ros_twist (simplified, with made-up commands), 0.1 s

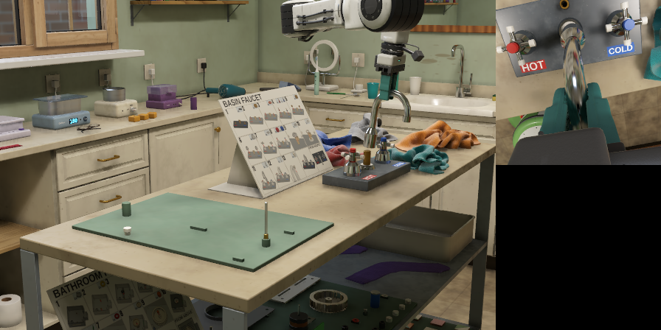R 376 -511 261, 10 -5 -99, -35 -94 1, 20. Base. Camera 190 1589 529, 27 -94 -23, -96 -28 0

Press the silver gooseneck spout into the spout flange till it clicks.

twist: {linear: {x: -0.009, y: 0.018, z: -0.019}, angular: {x: 0.00, y: 0.00, z: 0.00}}
gripper: {position: 0.007}
cmd_vel: {linear: {x: 0.000, y: 0.000}, angular: {z: 0.00}}
